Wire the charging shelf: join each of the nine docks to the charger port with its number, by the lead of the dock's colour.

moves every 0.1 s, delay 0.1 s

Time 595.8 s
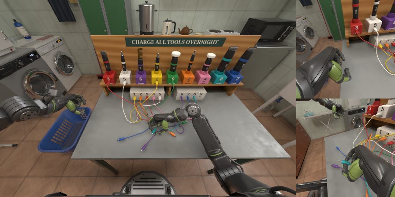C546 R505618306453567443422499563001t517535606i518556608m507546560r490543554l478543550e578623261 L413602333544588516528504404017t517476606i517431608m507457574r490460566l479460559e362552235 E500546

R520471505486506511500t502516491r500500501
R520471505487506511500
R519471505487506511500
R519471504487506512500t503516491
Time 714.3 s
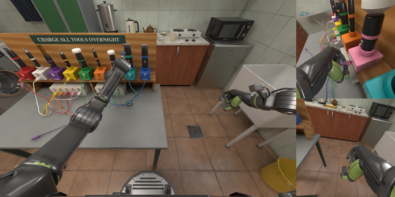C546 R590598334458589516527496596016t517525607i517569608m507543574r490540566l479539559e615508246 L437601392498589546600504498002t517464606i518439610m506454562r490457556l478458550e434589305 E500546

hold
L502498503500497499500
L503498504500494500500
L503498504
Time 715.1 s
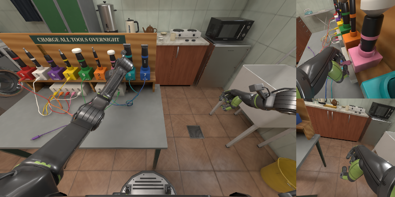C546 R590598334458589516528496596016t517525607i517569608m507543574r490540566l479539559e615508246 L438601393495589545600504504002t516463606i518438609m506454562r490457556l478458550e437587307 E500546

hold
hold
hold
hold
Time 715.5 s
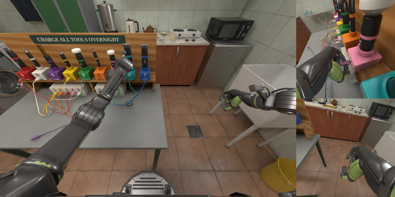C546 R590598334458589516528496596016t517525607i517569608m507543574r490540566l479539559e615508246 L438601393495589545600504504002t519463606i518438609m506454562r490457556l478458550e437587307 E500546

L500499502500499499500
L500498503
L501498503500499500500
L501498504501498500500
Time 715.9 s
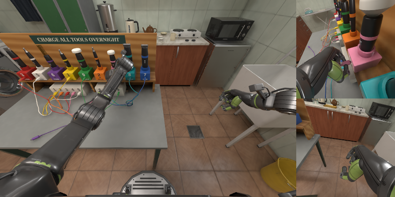C546 R590598334458589516527496596016t517525607i517569608m507543574r490540566l479539559e615508246 L439601393495589545600503506002t519463606i518438609m506454562r490457556l478458550e438586307 E500546

L500499505
L499500505
L499501505500500500500
L499502506
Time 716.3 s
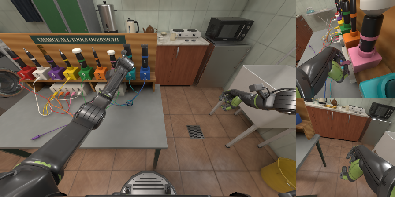C546 R590598334458589516528496596016t517525607i517569608m507543574r490540566l479539559e615508246 L438601394494589545600503507002t518463605i518438609m506454562r490457556l478458550e439585308 E500546

L500501505500499500500
L501497504501498500500t505475482
L501496504501500500500
L501495504501503500500
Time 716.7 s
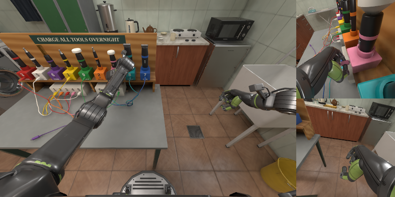C546 R590598334458589516527496596016t517525607i517569608m507543574r490540566l479539559e615508246 L439602394493589545599503510001t516462605i518437609m506454562r490457556l478458550e440584308 E500546

hold
L501497503t507476483
L501497503
hold
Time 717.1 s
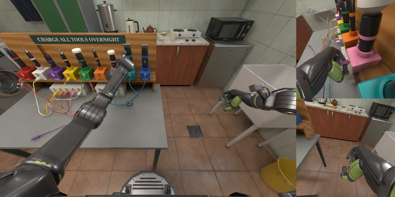C546 R590598334458589516527496596016t517525607i517569608m507543574r490540566l479539559e615508246 L439602394494589545600503508001t516461605i518437609m506454562r490457556l478458550e439585308 E500546

hold
L500497502
L500497501
L499497500500501500500
L499497499500502500500
L499497498
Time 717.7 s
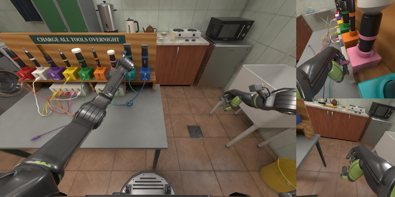C546 R590598334458589516527496596016t517525607i517569608m507543574r490540566l479539559e615508246 L438602394494589545600503507001t517462605i518437609m506454562r490457556l478458550e438586307 E500546

hold
hold
hold
L499497499
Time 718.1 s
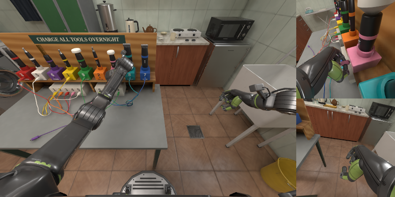C546 R590598334458589516528496596016t517525607i517569608m507543574r490540566l479539559e615508245 L438602393495589545600503506001t517462605i518438609m506454562r490457556l478458550e438586306 E500546

hold
L499497499500501500500
L500496500500503500500
L500495502501504501500
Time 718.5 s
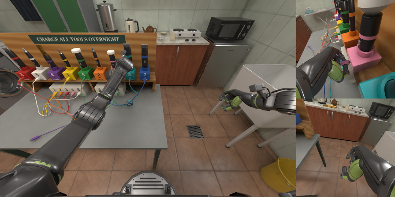C546 R590598333458589516528496596016t517525607i517569608m507543574r490540566l479539559e615508245 L438601393495589545600503505001t517462605i518438609m506454562r490457556l478458550e437586306 E500546

L501495503501502501500t506476484i509534470
L501495504501499500500
L501496506
L500498506
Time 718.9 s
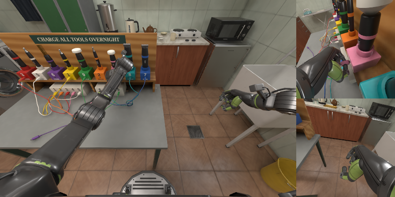C546 R590598334458589516527496596016t517525607i517569608m507543574r490540566l479539559e615508246 L439601394496589545600503504001t517462605i518437609m506454562r490457556l478458550e438585307 E500546

L499500507t506474480i509534473
L500501508501500500500
L501499508501498500500
L502498507500498500500
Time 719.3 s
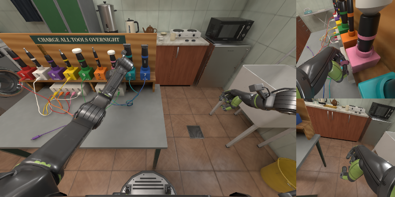C546 R590598334458589516528496596016t517525607i517569608m507543574r490540566l479539559e615508246 L438602396495589546600503505000t515461604i518437609m506454562r490457556l478458550e439585308 E500546

L501497507500501500500
L501497507500503500500
hold
L500498506
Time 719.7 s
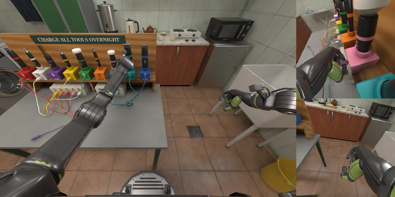C546 R590598334458589516527496596016t517525607i517569608m507543574r490540566l479539559e615508246 L439601396495589545600503505000t514460604i517436609m506454562r490457556l478458550e440584309 E500546

hold
hold
hold
L500498504
L499498502
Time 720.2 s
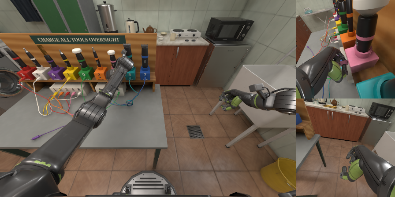C546 R590598334458589516527496596016t517525607i517569608m507543574r490540566l479539559e615508246 L439601396495589545600503505000t514460604i517436609m506454562r490457556l478458550e439584308 E500546

L499498500501502500500
L498497498500503500500e492502499
L498497498
hold
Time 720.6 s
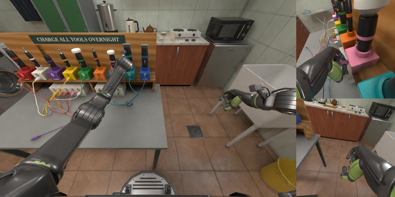C546 R590598334458589516527496596016t517525607i517569608m507543574r490540566l479539559e615508245 L438601395497589545600503502000t515460604i517436609m506454562r490457556l478458550e437585307 E500546

L499497498
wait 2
Lt507476481i508533475
Lt505483487i506528481m500501503r500501502l500501501
Lt503498497i502512493m500501506r500502506l501501503
Lt502509503i500499498m500501509l501502506
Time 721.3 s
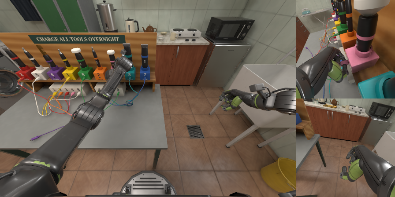C546 R590598333458589516527496596016t517525607i517569608m507543574r490540566l479539559e615508245 L438601394497589545600503502000t515461605i518437609m506455564r490458557l478459551e436585306 E500546

L501498499t503510503i500496498m500500506r500501507
Lt502510504i500495499m500499504r500501505l500501503
Lt501505500i500496499m500500502r500501503l500500502
Lt500501499m500500502r500500502l500500502
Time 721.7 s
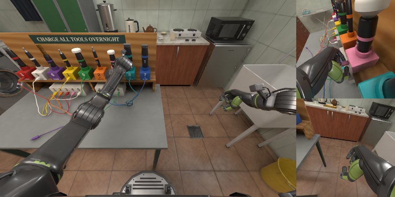C546 R590598334458589516528496596016t517525607i517569608m507543574r490540566l479539559e615508245 L438601394497589546600503502013t518472608i518434608m506455572r490460565l478460557e437585307 E500546

Li499500500m500501502
Li500502501l500500502
L499499498
L499499495
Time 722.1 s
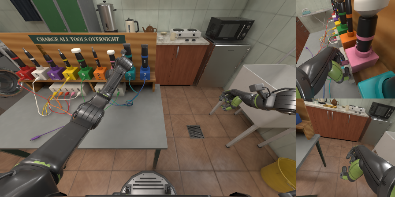C546 R590598334458589516528496596016t517525607i517569608m507543574r490540566l479539559e615508245 L438601394497589545600503502013t518472606i517433608m506456574r490460566l478460559e437585307 E500546

L498499493l501501501
L497498494
L497498497
hold
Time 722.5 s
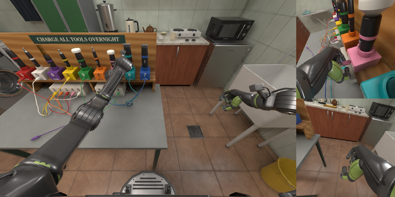C546 R590598334458589516527496596016t517525607i517569608m507543574r490540566l479539559e615508245 L438600393497589546600503502012t518472606i518434608m506456574r490460566l479461560e435587306 E500546

hold
Lt500495500i501505500
hold
Li500503500
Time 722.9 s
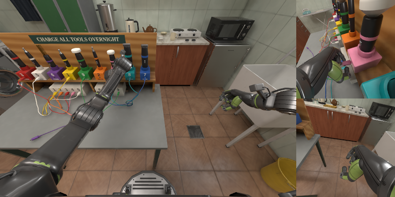C546 R590598334458589516528496596016t517525607i517569608m507543574r490540566l479539559e615508245 L438601393496589545600503502007t518469607i518437608m506456574r490460566l479461560e435587306 E500546

Li499499500
hold
Lt500502500i500501499
Lt501495497i502510496m500500499r500500498l500500498
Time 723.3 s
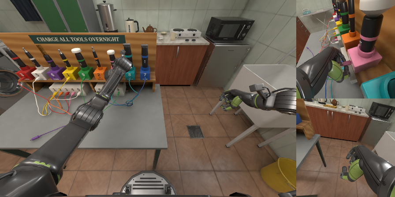C546 R590598334458589516527496596016t517525607i517569608m507543574r490540566l479539559e615508245 L438600393497589545600503502006t518467606i518437608m506456574r490460566l479461560e435587306 E500546

Lt502484491i504520489m500500497r500500497l500500497
Lt503474483i506526481
Lt503472481i506526479m500500497r500500497l501500497
Lt504471479i507528478m500500497r500500497
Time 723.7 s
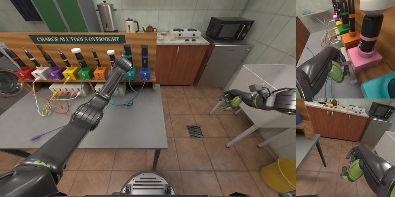C546 R590598334458589516527496596016t517525607i517569608m507543574r490540566l479539559e615508245 L438600393497589545600503502003t518466606i518440608m506456571r490460563l479461557e435587306 E500546

Li507528477m500500497l501499497
Lm500500497r500500497
Li507529476m500500497l500500498
Lm500500497r500500497l500500498
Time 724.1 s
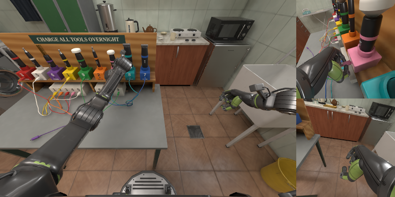C546 R590598334458589516528496596016t517525607i517569608m507543574r490540566l479539559e615508245 L438600393497589545600503502002t518464606i518439608m506456567r491460560l479460554e435587306 E500546

L498499500500501500500
L499499502501503500500i507529475m500500497r499499498
L500499503m500499498l500499499
L500499505
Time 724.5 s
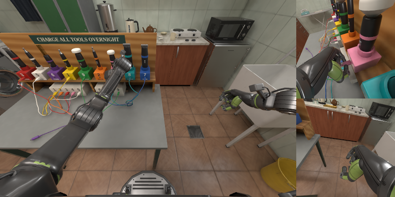C546 R590598334458589516527496596016t517525607i517569608m507543574r490540566l479539559e615508246 L438600393497589546600503500002t518464606i518439608m506456564r490459558l479460552e435587306 E500546

L500499506500499500500m500499499r500499499l500499499
L500500506
L499502506
L499503506r500499499l500499499
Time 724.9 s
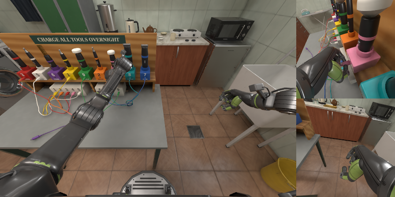C546 R590598334458589516527496596016t517525607i517569608m507543574r490540566l479539559e615508246 L438601394497589546600503501002t517463606i518438608m506455563r490459557l479459551e436586307 E500546

L499503507500499500500
L500502508500498500500
L500500508
L500499507501501499500
